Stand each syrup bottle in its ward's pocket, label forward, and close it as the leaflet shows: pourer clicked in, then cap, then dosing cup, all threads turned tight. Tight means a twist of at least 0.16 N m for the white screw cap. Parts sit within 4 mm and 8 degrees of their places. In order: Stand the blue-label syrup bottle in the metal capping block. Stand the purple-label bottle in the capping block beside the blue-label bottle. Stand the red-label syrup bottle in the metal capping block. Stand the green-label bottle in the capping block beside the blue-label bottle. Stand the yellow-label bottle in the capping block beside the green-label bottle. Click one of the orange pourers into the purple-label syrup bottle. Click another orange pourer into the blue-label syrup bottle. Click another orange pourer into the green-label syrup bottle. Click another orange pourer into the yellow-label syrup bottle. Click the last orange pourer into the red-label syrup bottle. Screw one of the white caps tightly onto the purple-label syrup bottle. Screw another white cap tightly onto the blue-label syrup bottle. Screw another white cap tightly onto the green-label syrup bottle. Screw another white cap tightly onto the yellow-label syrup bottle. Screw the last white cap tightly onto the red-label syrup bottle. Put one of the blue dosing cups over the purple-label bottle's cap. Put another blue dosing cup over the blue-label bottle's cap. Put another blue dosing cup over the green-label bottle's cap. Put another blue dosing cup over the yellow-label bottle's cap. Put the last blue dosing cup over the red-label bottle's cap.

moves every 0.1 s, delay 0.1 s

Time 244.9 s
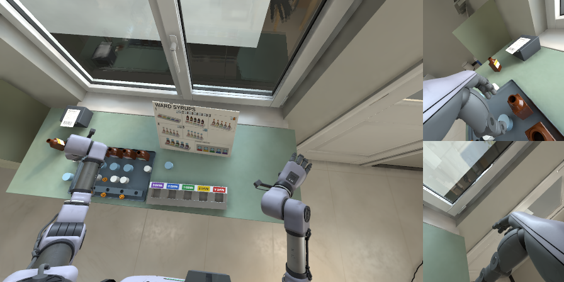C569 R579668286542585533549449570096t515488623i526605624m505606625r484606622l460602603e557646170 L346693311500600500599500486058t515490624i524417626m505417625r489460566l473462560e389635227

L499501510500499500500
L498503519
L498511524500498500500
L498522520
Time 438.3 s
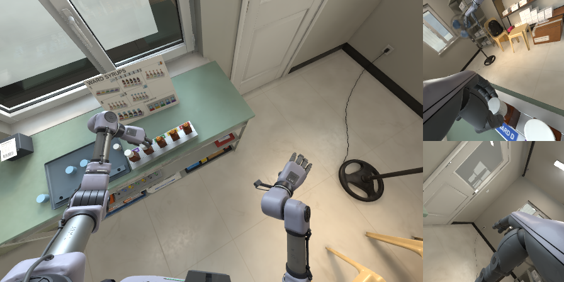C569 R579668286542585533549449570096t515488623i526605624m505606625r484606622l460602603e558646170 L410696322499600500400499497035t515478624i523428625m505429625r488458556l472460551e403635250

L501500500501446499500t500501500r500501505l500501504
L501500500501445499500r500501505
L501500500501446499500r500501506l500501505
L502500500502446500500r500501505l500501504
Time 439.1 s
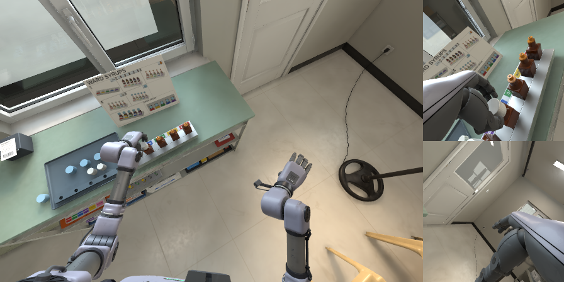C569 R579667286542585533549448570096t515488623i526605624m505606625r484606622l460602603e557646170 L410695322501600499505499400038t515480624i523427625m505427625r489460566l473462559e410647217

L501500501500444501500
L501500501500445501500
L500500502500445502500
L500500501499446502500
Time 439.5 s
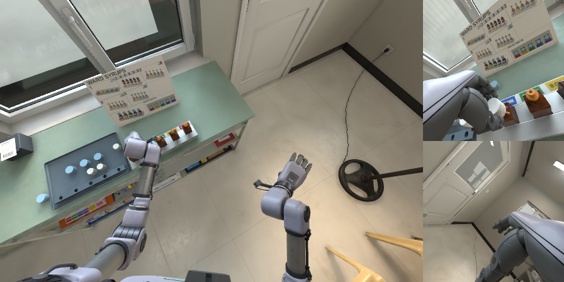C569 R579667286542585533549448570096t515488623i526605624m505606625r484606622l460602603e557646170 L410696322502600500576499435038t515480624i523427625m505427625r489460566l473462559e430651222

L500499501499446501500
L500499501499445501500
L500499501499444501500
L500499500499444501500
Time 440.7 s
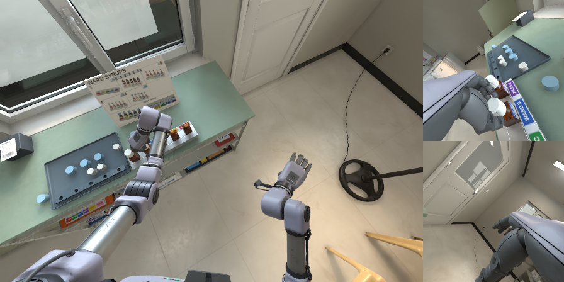C569 R579668286542585533549449570096t515488623i526605624m505606625r484606622l460602603e558646170 L410695323500600500579500561036t515479624i523428625m505428625r489460566l473462559e440640258

L500501499500517500500i500505500m500505500
L501501500500530500500t500501500m500500499
L502501500500543500500t501493498i500504499m500504498r500500499
L501501499500550500500t501485496i499508498m500508497r500500497l500500498
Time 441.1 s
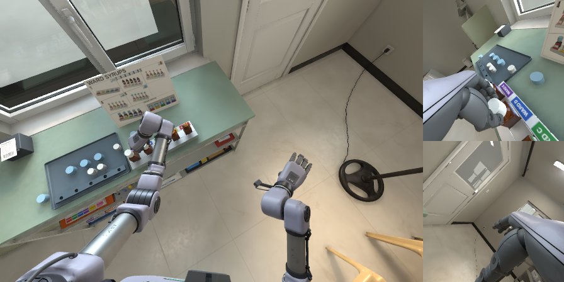C569 R579668286542585533549449570096t515488623i526605624m505606625r484606622l460602603e558646170 L410695323500600500595500531029t515476625i522432626m505432625r489460566l473462559e441643251

L500501499500552500500t502478494i499510497m500511497
L500501499501553500500t501479494i499511497r500500497l500500497
L501500499501553500500i499511497r500500497
L501500499501552500500l500500498
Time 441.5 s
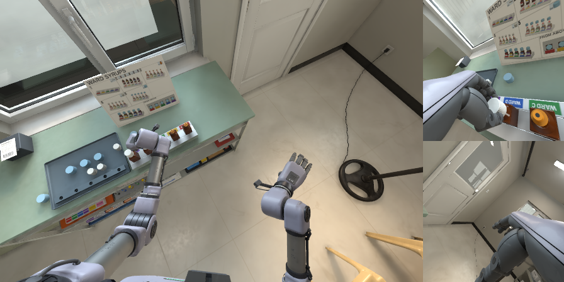C569 R579668286542585533549449570096t515488623i526605624m505606625r484606622l460602603e558646170 L410696322500600499591500458026t515474624i522433625m505433625r489460563l473462556e438650233

L500500500501552499500m500511496r500500497l500500498
L500500500501552499500r500500497l500500498
L500500499501552499500
L500500499500552499500r500499497l500499498
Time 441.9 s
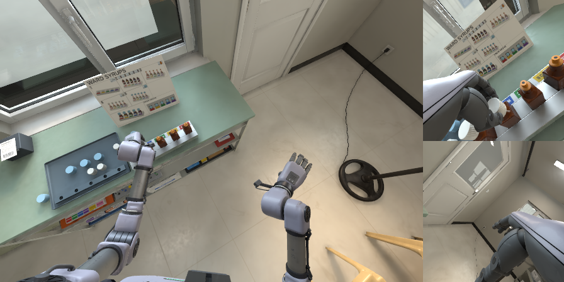C569 R579668286542585533549449570096t515488623i526605624m505606625r484606622l460602603e558646170 L410696322499600500537500407026t515474624i522433625m505433625r489460559l473462554e425651219

L499500500500552499500
L499500500500552499500
L500500499500552499500r500499499l500499498
L500500500500551498500
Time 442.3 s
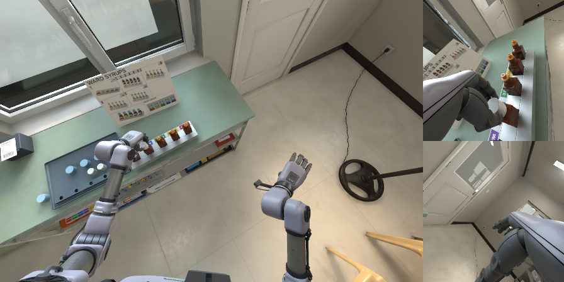C569 R579668286542585533549449570096t515488623i526605624m505606625r484606622l460602603e558646170 L410696322498600500462499407026t515474624i522433625m505433625r488459557l473461552e405645219

L500500500500551498500
L499500500499552498500
L500500500499552499500
L500500501499553499500
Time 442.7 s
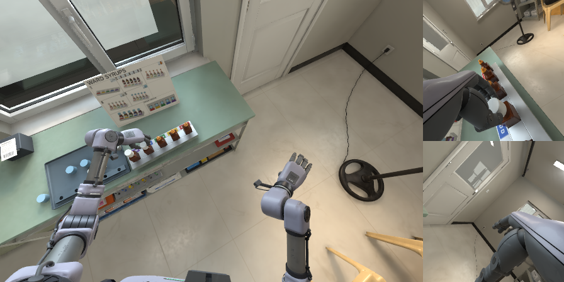C569 R579668286542585533549448570096t515488623i526605624m505606625r484606622l460602603e558646170 L410696322499600500409499458026t515474624i522433625m505433625r488458556l472460551e396638232

L500500501499550499500
L501500501499541499500
L501500500499531499500
L501500500499526500500
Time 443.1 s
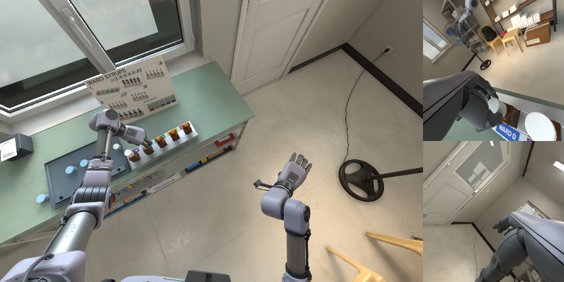C569 R579668286542585533549448570096t515488623i526605624m505606625r484606622l460602603e557646170 L410696322500600501403500522026t515474624i522433625m505433625r488458556l472460551e405634253

L501500500499524500500
L501499500499515500500t500480494m500510497r500499500l500499500
L501499500499506500500
hold
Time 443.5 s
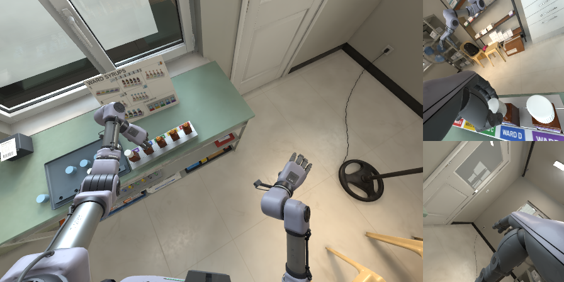C569 R579668286542585533549448570096t515488623i526605624m505606625r484606622l460602603e557646170 L410696322500600500412500547026t515474624i522433625m505433625r488457556l472460551e411631262

hold
L500500500500498500500t501485496i499508498m500508497
L500500500500497500500t500495499i500503499m500503499
L500500500500496500500t500501500i500499500m500499500
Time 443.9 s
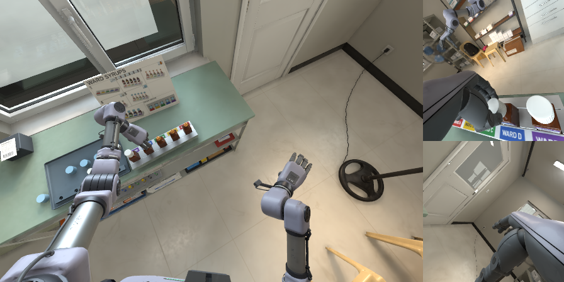C569 R579668286542585533549449570096t515488623i526605624m505606625r484606622l460602603e558646170 L410696322500600500411500546026t514474624i522433625m505433626r488457556l472460551e411631262

L500500500500494500500
L500501500500483500500i500499500m500499500
L500501500500471500500t500501500i500499500m500499500
L500500499500463500500t501503500i500497500m500497500
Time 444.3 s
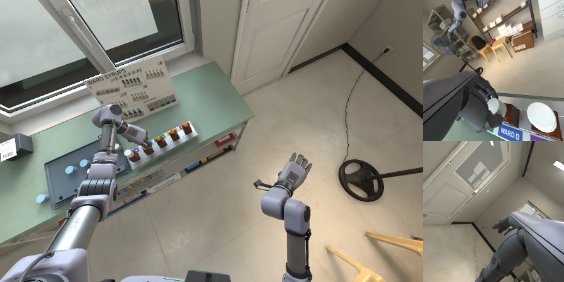C569 R579668286542585533549449570096t515488623i526605624m505606625r484606622l460602603e558646170 L410696322500600500404500530030t514476624i522431626m505431626r488457556l472460551e409633259

L500500499500457500500t501505500i500495500m500495500r500501503l500501502
L500500499500454499500r500501505l501502505
L501500499501453499500t501502500i500498500r500501505l501503505
L501500500501453499500t501500500m500500499r500501505l500502506
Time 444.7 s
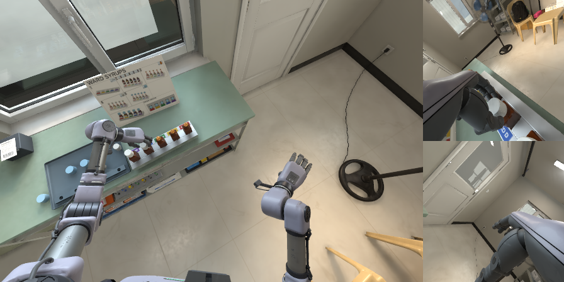C569 R579668286542585533549449570096t515488623i526605624m505606625r484606622l460602603e558646170 L410696322499600499405499468039t515480624i523426626m505426626r488458560l473461554e399637241

L501500500501453500500t500499500r500501505
L501500500501454500500r500502504l500500503
L502500500501457500500
L501500500502472500500
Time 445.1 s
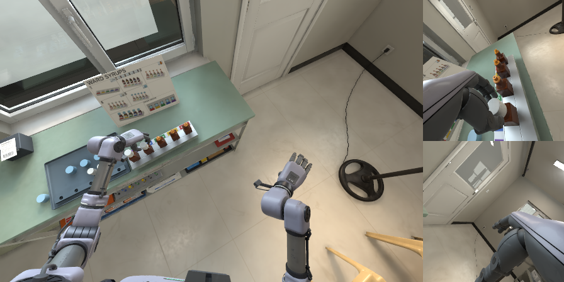C569 R579668286542585533549449570096t515488623i526605624m505606625r484606622l460602603e558646170 L410696322500600499446499416038t515480624i523426626m505427625r489460565l473463559e398641224

hold
L499500501
L500500501500500500500
Lt500499500i500502500m500501500
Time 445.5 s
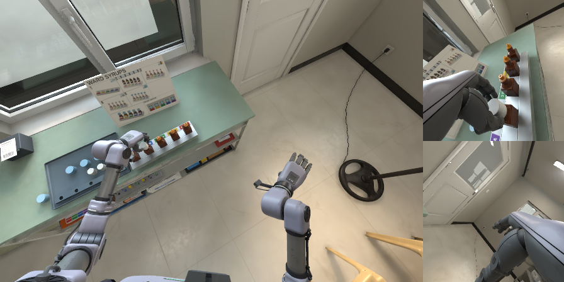C569 R579668286542585533549449570096t515488623i526605624m505606625r484606622l460602603e558646170 L410696322500600500461500408038t515480624i523426626m505427625r489460566l473463559e402643219

L500500500500502500500t500495500i499506500m500505500
L499500500500505500500t500492500i499509500m500508500
L499500500500510500500t500490500i499506500m500509500
L499500500500515500500t500502500i499506500m500499500
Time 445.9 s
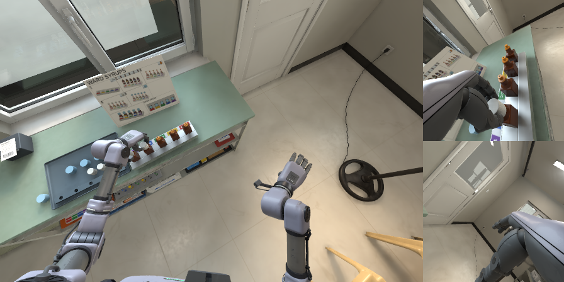C569 R579668286542585533549449570096t515488623i526605624m505606625r484606622l460602603e558646170 L410696322500600500456500410029t515476624i522433626m505432625r489460566l473463559e401643220

L500501500500523500500t501493498i500503499m500502499
L500501500500530500500t501484495i499507497m500506497r500500497l500500498
L499500500500533500500t501477493i499509496m500509496
L499499500500534500500t501479494m500509497r500500497l500500497
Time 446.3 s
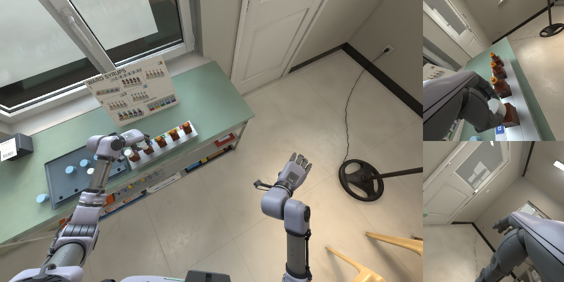C569 R579668286542585533549449570096t515488623i526605624m505606625r484606622l460602603e558646170 L410696322500600500427500431027t516475624i522434625m505432625r489460564l473462558e397640226

L500499501500535500500i499511497r500500497
L500499501499534500500t500480494l500500498
L500499501499535500500m500509497r500500497l500500498
L500500501500535500500t497480494r500499497l500500498
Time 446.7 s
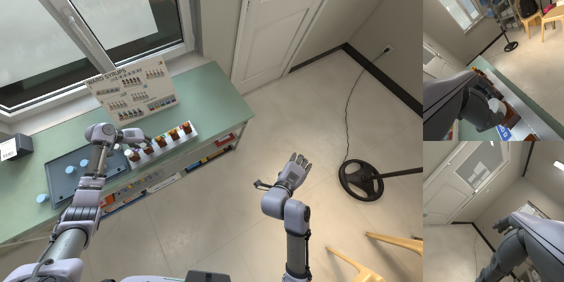C569 R579668286542585533549448570096t515488623i526605624m505606625r484606622l460602603e557646170 L410696322500600500403500474025t518474624i522434625m505433625r489460561l473463556e398637238

L500499501500535500500
L500499501499534500500t494480494r500499498l500499498
L500500500500491500500
Lt492481494r500499498l500499498
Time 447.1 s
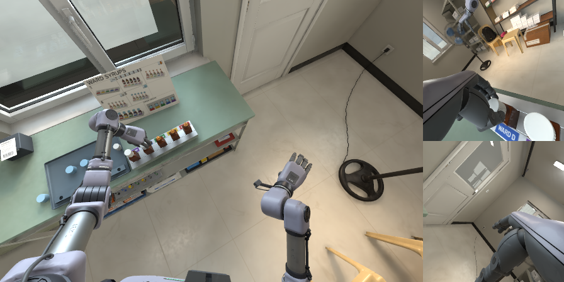C569 R579668286542585533549448570096t515488623i526605624m505606625r484606622l460602603e557646170 L410696322501600501401500516024t521473624i522434625m505434625r488459558l473462553e405634253

hold
hold
Lm500511496r500499499l500499499
L500501500t498484496i500509498m500509497
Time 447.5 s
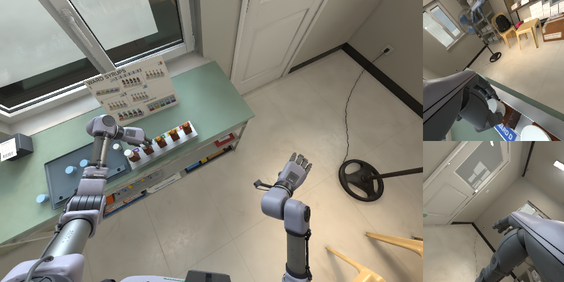C569 R579668286542585533549448570096t515488623i526605624m505606625r484606622l460602603e558646170 L410696322500600501400500496025t515473624i522434625m505432625r488458556l473461552e401636246

Lt499494499i500504499m500504499
L500500500500501500500t500501500i500499500m500499500r500501501l500501501
L500499500
Li500499500m500499500
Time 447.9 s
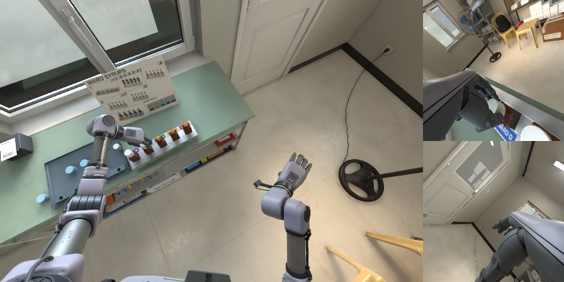C569 R579668286542585533549449570096t515488623i526605624m505606625r484606622l460602603e558646170 L410696322500600501400500497028t516475624i522433625m505431625r488458556l473461552e401636247

Lt499500500i500499500m500499500
Lt499502500i500498500m500498500
Lt499506500i501493500m500494500r500500502l500500501
Lt499510500i501492500m500493500r500501505l500501504
Lt500507500i501493500m500495500r500501505l500501505
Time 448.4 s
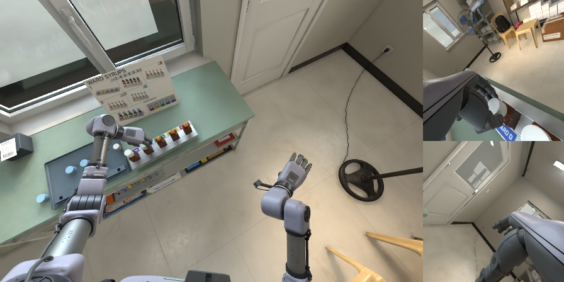C569 R579668286542585533549449570096t515488623i526605624m505606625r484606622l460602603e558646170 L410696322500600501400500497036t515479624i523428625m505426625r488459557l473462553e401636247

L500499500t500501500i500499500m500501500r500501506l500501505
L500490500t500501500i500498500m500499500r500500505
L499480500500499500500i500498500r500500504l500500502
L494467498500495500500
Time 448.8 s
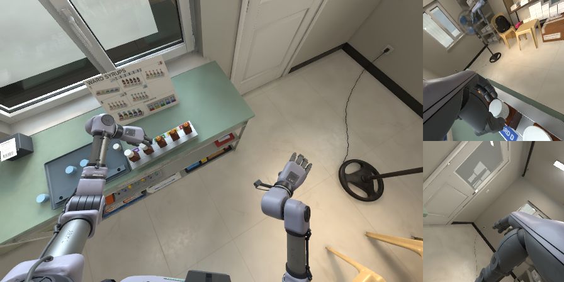C569 R579668286542585533549449570096t515488623i526605624m505606625r484606622l460602603e558646170 L410693322500600501400500497044t515483624i523424625m505424625r489460565l473463558e400636247

L487460494500488500500
L475472488500474500500
L465494483499462500500
L460508479499455499500
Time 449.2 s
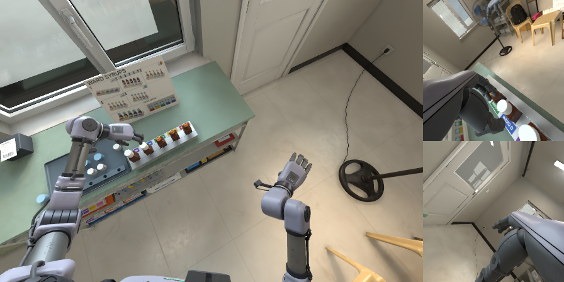C569 R579668286542585533549449570096t515488623i526605624m505606625r484606622l460602603e558646170 L402681319499600501405499470047t515484624i523422625m505422625r489460566l473463559e387631237

L459512480501454499500
L457513480501453499500
L457513480501453500500
L459513481501455500500
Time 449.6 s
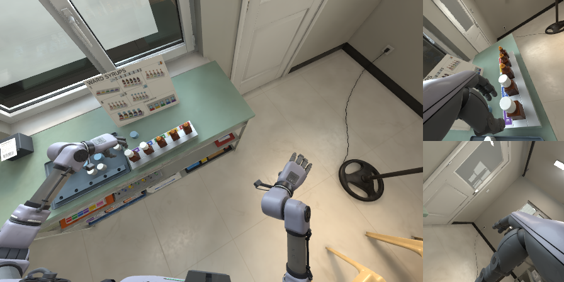C569 R579668286542585533549449570096t515488623i526605624m505606625r484606622l460602603e558646170 L385685310499600499444499417047t515484624i523422625m505422625r489460566l473463559e369616216

L460513481501455500500
L460513480501456500500
L459514480501455500500
L457514480501453501500
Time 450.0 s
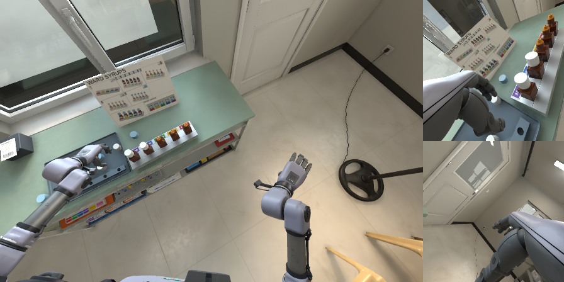C569 R579668286542585533549449570096t515488623i526605624m505606625r484606622l460602603e558646170 L368690302501600499505499400047t515484624i523422625m505422625r489460566l473463559e365610204

L457514480501453501500
L456514479500453501500
L457514480500454501500
L459513481500456501500
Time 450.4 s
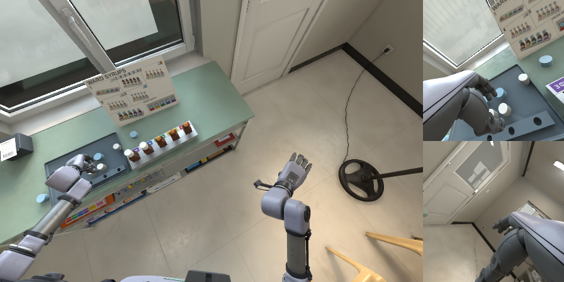C569 R579668286542585533549449570096t515488623i526605624m505606625r484606622l460602603e558646170 L350696294501600500567499425047t515484624i523422625m505422625r489460566l473463559e369615200

L462513482500458501500
L470510485499467501500
L478507489499476501500
L487504493499485501500
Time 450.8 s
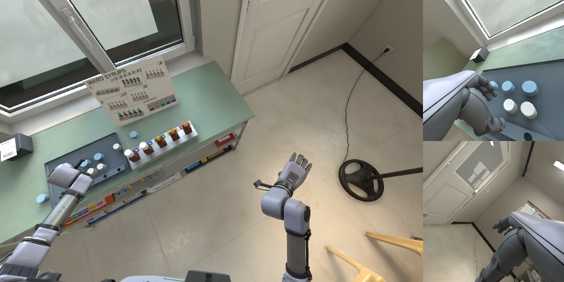C569 R579668286542585533549448570096t515488623i526605624m505606625r484606622l460602603e557646170 L336700288501600501596499471047t515484624i523422625m505422625r489460566l473463559e374622203

L495502497
L499501499
hold
hold
hold
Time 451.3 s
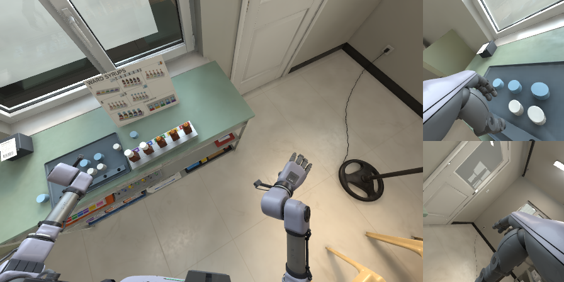C569 R579668286542585533549449570096t515488623i526605624m505606625r484606622l460602603e558646170 L334701286500600500598500479047t515484624i523422625m505422625r489460566l473463559e375623205

hold
L499507505
L498515510
L499522515
L498526516
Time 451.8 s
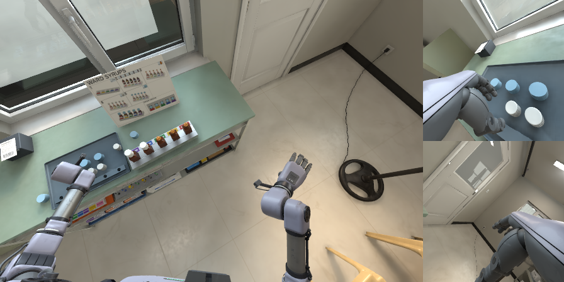C569 R579668286542585533549448570096t515488623i526605624m505606625r484606622l460602603e557646170 L333705289501600500598499479047t515484624i523422625m505422625r489460566l473463559e378627208

L499528512
L500527506
L500522502
L500516500
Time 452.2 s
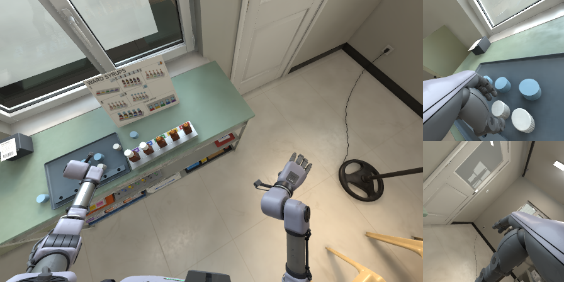C569 R579668286542585533549448570096t515488623i526605624m505606625r484606622l460602603e557646170 L333717293501600500598499479047t515484624i523422625m505422625r489460566l473463559e388635219

L500508500
L499503500
hold
L500500500
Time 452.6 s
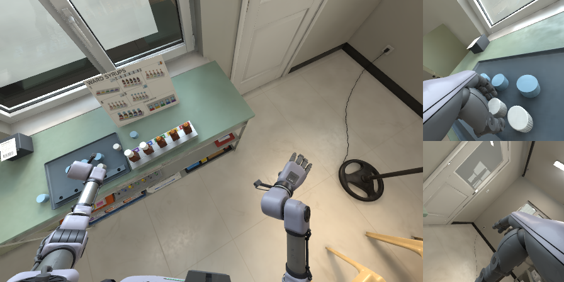C569 R579668286542585533549449570096t515488623i526605624m505606625r484606622l460602603e558646170 L332720293500600500598500479047t515484624i523422625m505422625r489460566l473463559e391637222

Lt500498500i500502500m500502500
Lt500495500i500505500m500505500
Lt500491500i499508500m500509500
Lt500489500i499510500m500511500
Lt500499500i500501500m500501500
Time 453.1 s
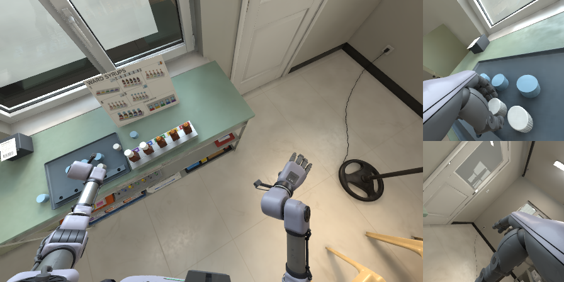C569 R579668286542585533549449570096t515488623i526605624m505606625r484606622l460602603e558646170 L333720293500600500598500479035t515478624i523428625m505429625r489460566l473463559e391637222

Lt501495499i500503499m500503499r500500499
Lt501488497i500505498m500505497r500500497l500500498
Lt502483496i499509498m500509497
Lr500500497l500500497
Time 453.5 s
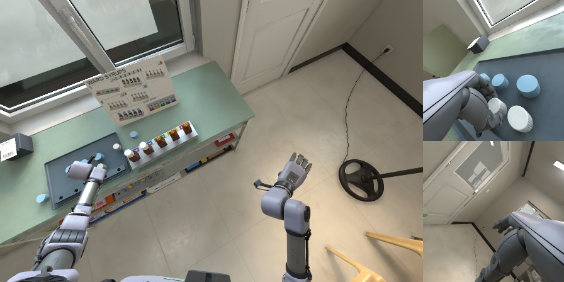C569 R579668286542585533549449570096t515488623i526605624m505606625r484606622l460602603e558646170 L333720293500600500598500479027t515474624i522431625m505432625r489460564l473463558e391637222

Lr500500497
Ll500500498
Lr500500497l500500498
Lt501485496r500499497l500500498
